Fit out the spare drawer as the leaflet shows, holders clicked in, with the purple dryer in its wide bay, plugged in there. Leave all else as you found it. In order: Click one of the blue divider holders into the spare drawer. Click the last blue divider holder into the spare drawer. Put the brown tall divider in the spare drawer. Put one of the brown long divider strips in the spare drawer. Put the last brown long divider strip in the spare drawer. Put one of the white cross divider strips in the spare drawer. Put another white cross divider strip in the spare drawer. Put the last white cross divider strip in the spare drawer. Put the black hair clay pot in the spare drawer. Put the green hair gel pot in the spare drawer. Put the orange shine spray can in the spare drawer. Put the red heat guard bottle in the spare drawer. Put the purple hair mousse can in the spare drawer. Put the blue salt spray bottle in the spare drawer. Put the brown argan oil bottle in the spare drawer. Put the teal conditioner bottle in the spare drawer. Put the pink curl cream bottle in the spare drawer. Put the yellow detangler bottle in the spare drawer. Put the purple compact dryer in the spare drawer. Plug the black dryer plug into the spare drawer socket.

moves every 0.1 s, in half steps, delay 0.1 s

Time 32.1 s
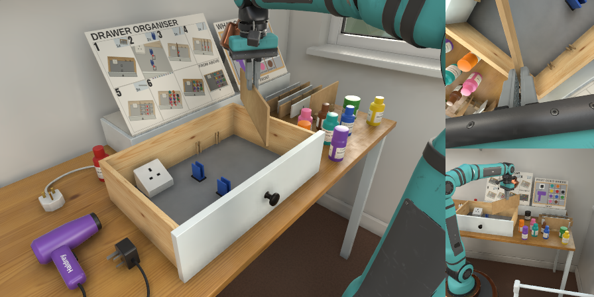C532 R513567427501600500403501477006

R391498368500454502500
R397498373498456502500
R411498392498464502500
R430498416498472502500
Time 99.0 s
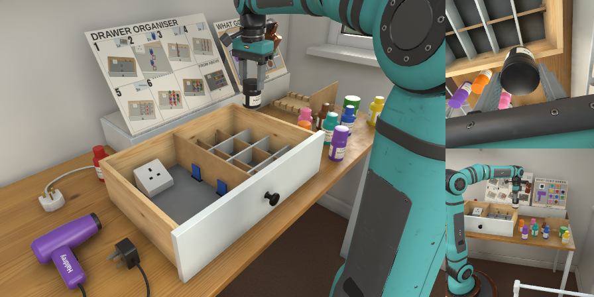C532 R519573448500600500429500571054

R498516445
hold
hold
hold
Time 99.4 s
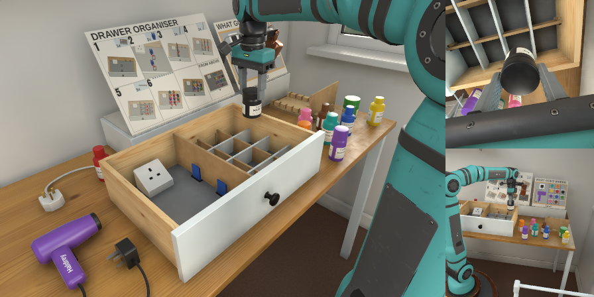C532 R518576441500600500429500571054

hold
R502522498
R502552498
R502592500
R502616500
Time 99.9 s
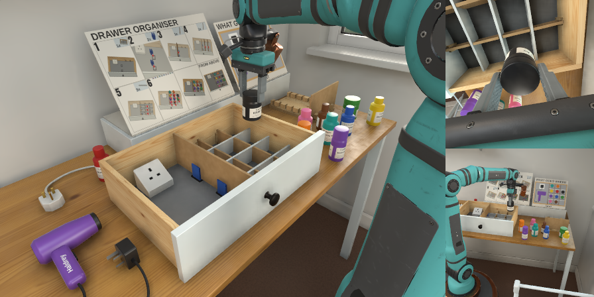C532 R518580441500600500429500571054

R502622500
R502614498
R502588498
R500564496
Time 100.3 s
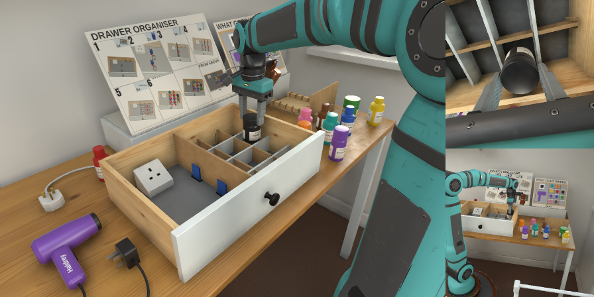C532 R519599441500600499429501571053

R500536498
R500518498502500500510
hold
hold
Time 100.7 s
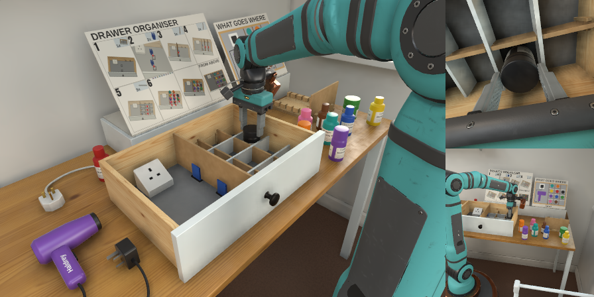C532 R519605441500600500429500571063

hold
hold
hold
R500474498
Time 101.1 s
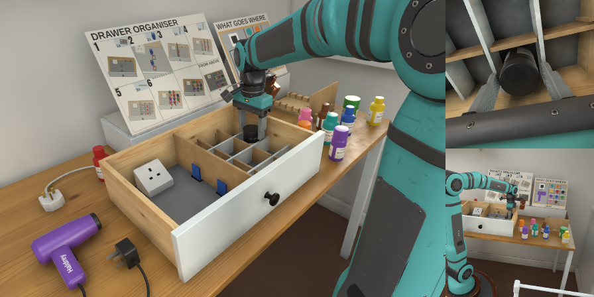C532 R519606441500600500429500571063

R504448500
R519412510
R542392522500500500504
R576406544
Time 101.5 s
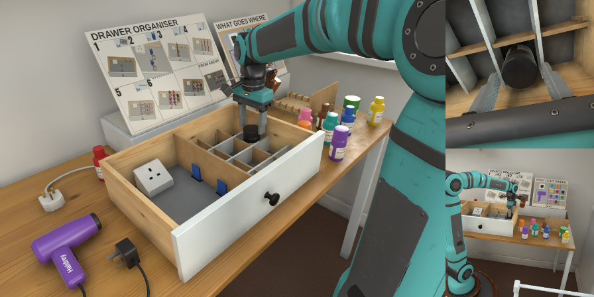C532 R520598442500600500429500571064

R608434563
R631466578
R642484585500500500505
R646494585
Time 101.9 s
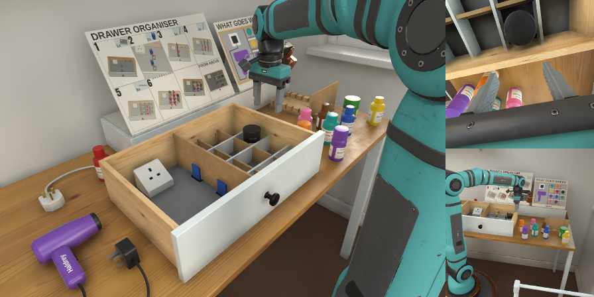C532 R536588452500600500429500571072

R648498586
R648500586
R648500588500500498505
R648500588
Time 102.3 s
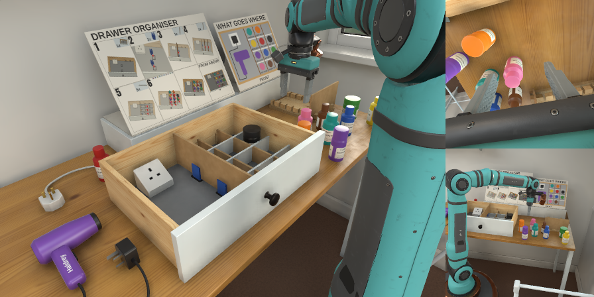C532 R559587465499600500429499571077

R648500588
R648500588
R648500588500502498505
R648502588
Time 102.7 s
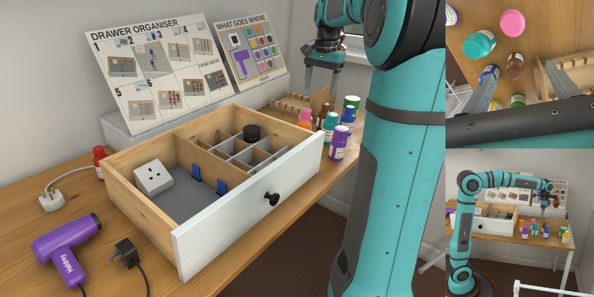C532 R582587479499600500429500571082

R646506585
R640520581
R629534574
R595550556
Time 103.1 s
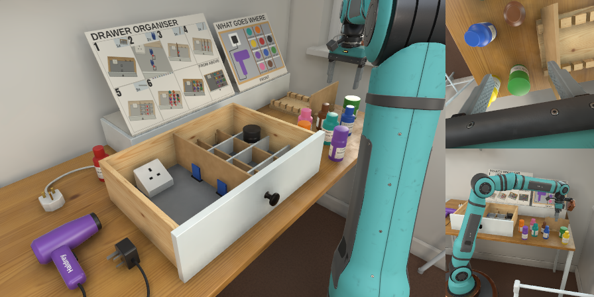C532 R604589492499600499430500571082

R561554534502500498503
R528542517
R512522505
hold
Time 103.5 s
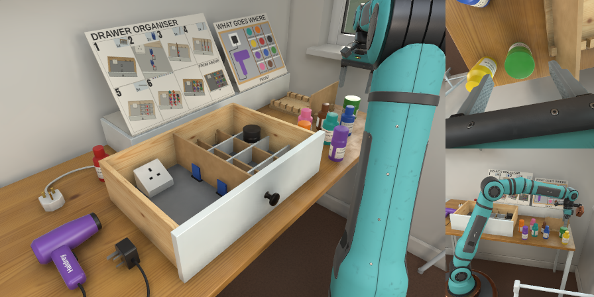C532 R615596498500600500430500571085

hold
hold
R498498498
hold
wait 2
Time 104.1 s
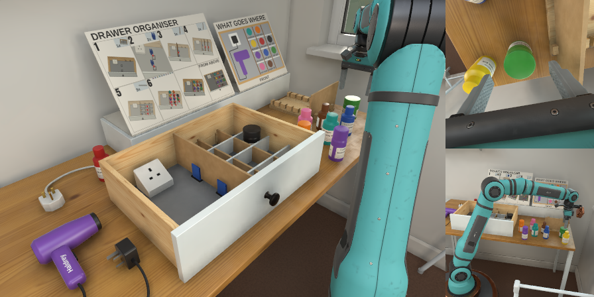C532 R615597499500600500430500571085

hold
R496496498
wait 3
R498520498500500500491
R500542498
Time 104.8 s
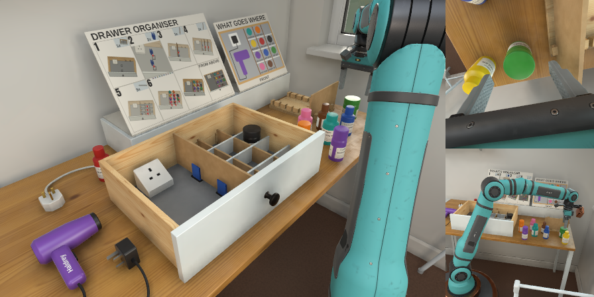C532 R615598499500600500430500571077

R500560498
R500562498
R498544496
R498524496500500500460
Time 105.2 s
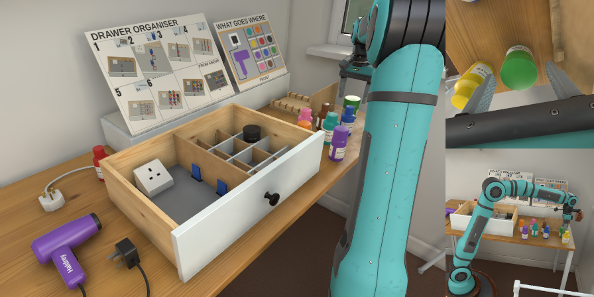C532 R615607499500600500430500571076

R498506498500500500460
R498500498500500500460
R498500498500500500490
R498496498500500500490
R498476498500500500490
R498448498
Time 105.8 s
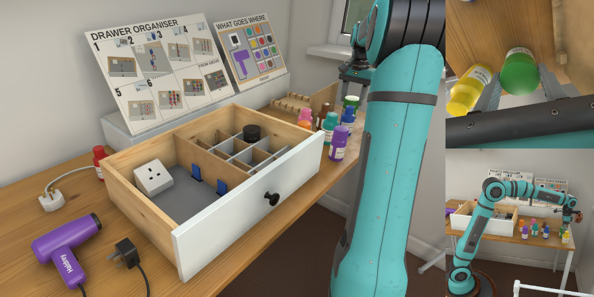C532 R615608498500600500430500571054

R491404491
R482368482
R462354464
R441356448
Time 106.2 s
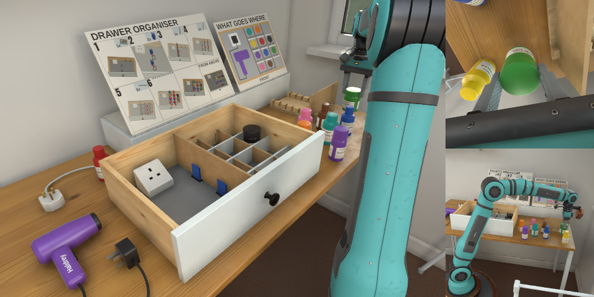C532 R613594497500600500430500571054

R415378427
R397404409
R384434396
R377458389
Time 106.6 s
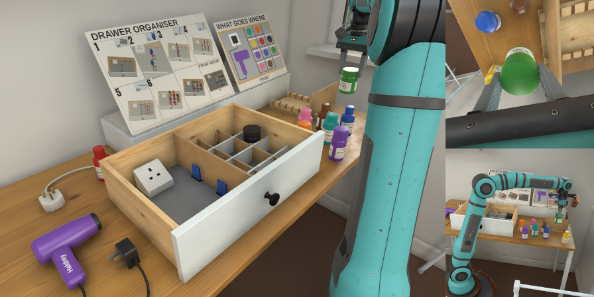C532 R600576486500600500430500571054

R371478386
R369490384
R369496384
R369498384
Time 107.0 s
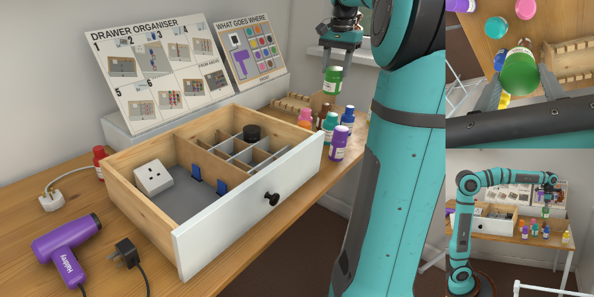C532 R580573469500600500430500571054

R369498384
R367498384
R367498384
R369500384
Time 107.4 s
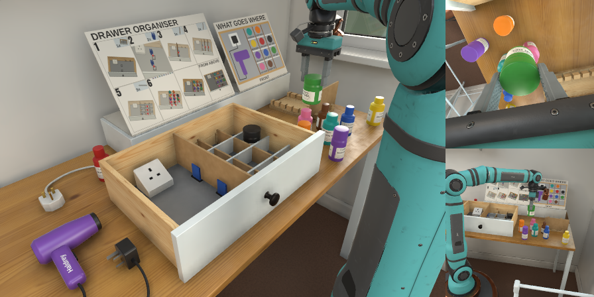C532 R559572451501600500430500571054

R371502386
R379506391
R399512409
R425516432
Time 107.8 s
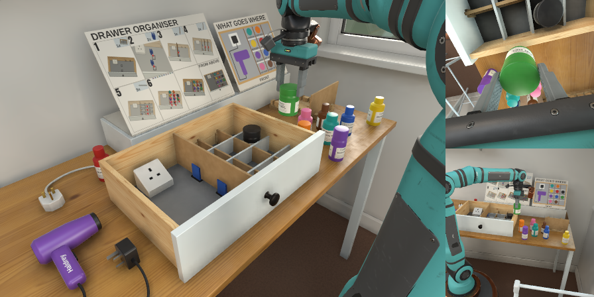C532 R539573434501600500430500571054

R456514459
R478508480
hold
hold
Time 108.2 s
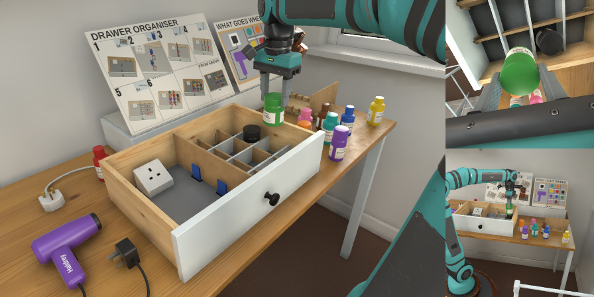C532 R532575428500600500430500571054

hold
hold
R500498498
hold
R502500498
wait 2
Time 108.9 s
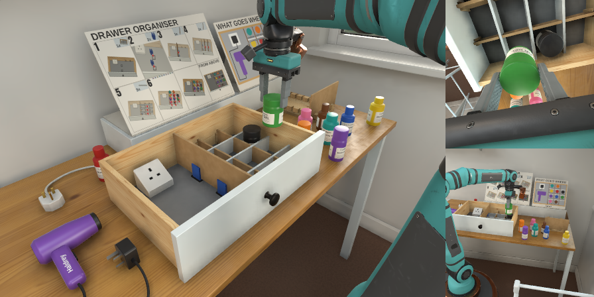C532 R532576428500600500430500571054

hold
R500522498
R500552498
R500592498
R500616498
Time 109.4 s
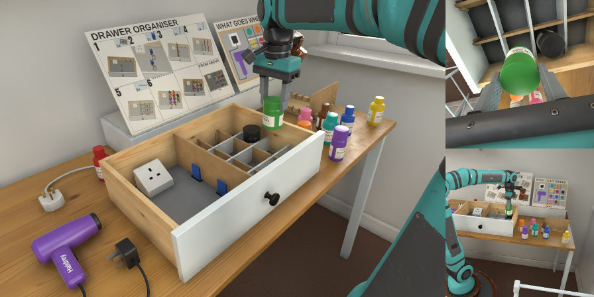C532 R532580428500600500430500571054

R502622498
R502612498
R502588498
R500564498
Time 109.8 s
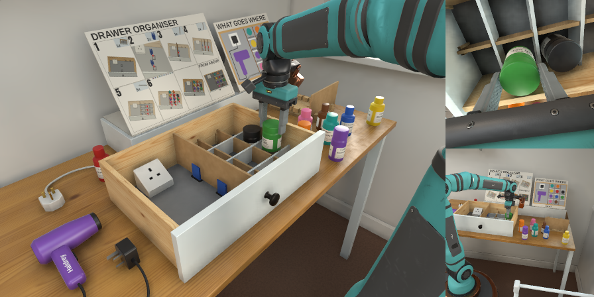C532 R532599428500600500430500571054

R500538496
R500518498500500500510
hold
R500502498
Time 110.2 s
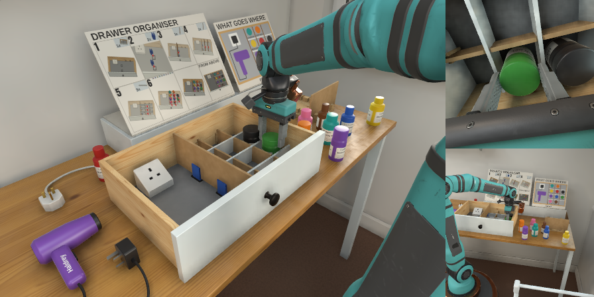C532 R532606428500600500430500571064

R500498498
hold
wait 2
R500472498
R504444500502498500500
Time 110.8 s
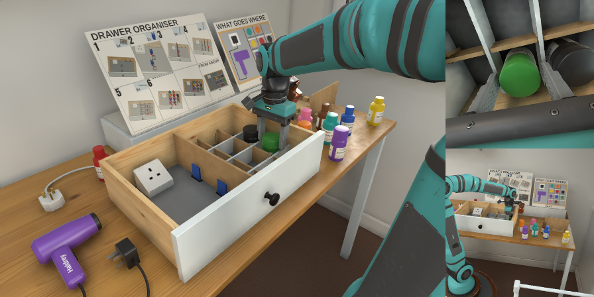C532 R532605428500600499430500571064

R521408510502488500500
R542388520500474500503
R569402535500444500500
R588430547500418500500
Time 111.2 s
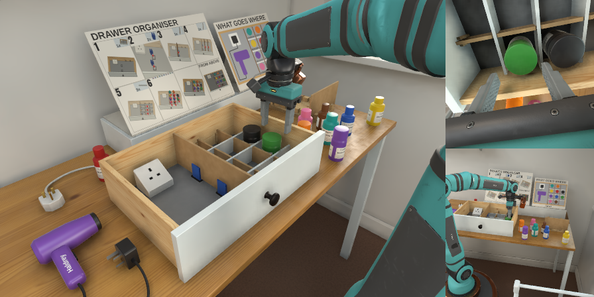C532 R537590430500600500422500562067

R601466553500396500500
R605492555500388498500
R590516545500410498500
R569534533500444498500
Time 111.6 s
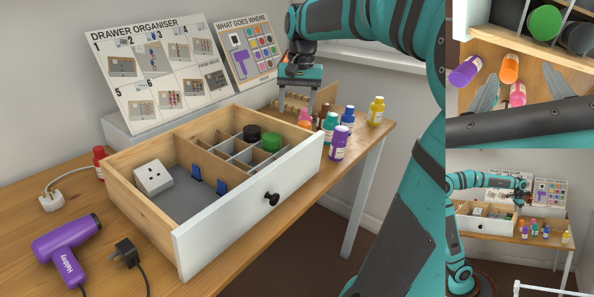C532 R552587439500600500401500511067

R542534518
R521522508
hold
hold
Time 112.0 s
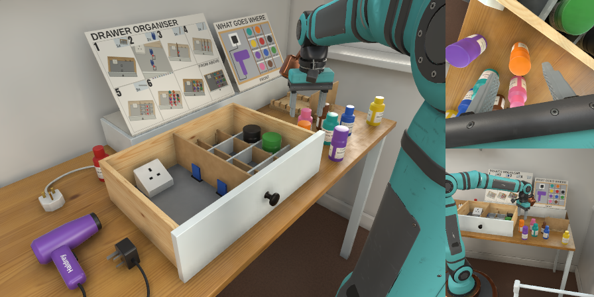C532 R558592441500600500400500500067

hold
hold
R498522496500500500492
R498544496
R498562496
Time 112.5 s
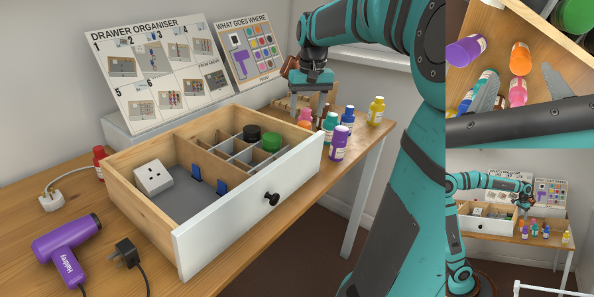C532 R558593441500600500400500500059

R498562496
R500544496
R500524496502500500460
R500508498502500500460
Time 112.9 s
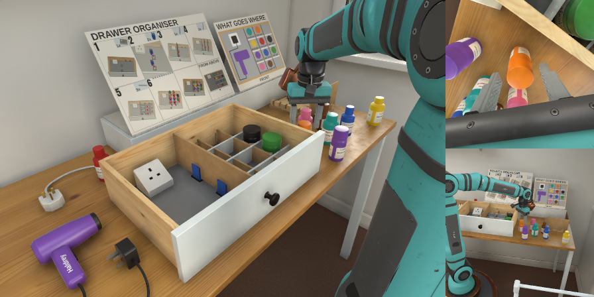C532 R558603441500600499400500500049

R500500498502500500462
hold
R500496498
R500474498
R500446498
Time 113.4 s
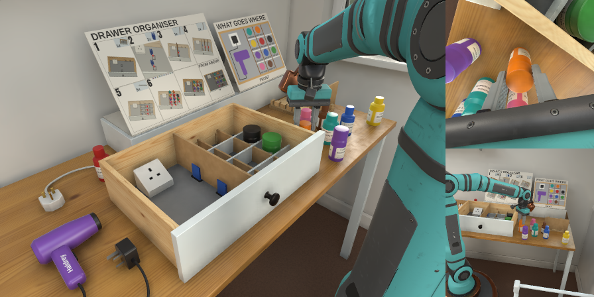C532 R558603441500600500400500500037

R498400498
R490366497
R468348499500498500500
R440348498498492500500
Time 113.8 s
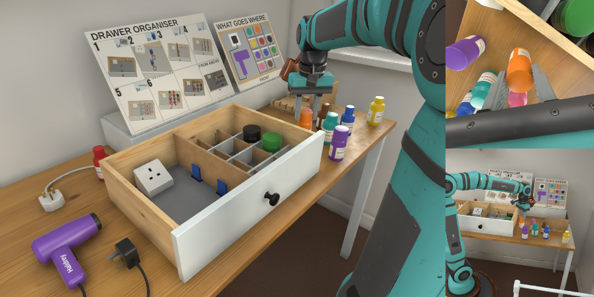C532 R557588441500600501400500500037

R402374496498480500500
R368408494498468500500
R344446492500460502500
R330472492500458502500
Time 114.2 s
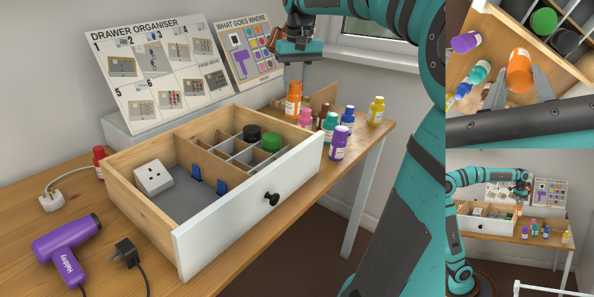C532 R542569441501600500401501489037

R324488494500458502500
R320498493500458502500
R322502494500456502500
R330506492500456502500
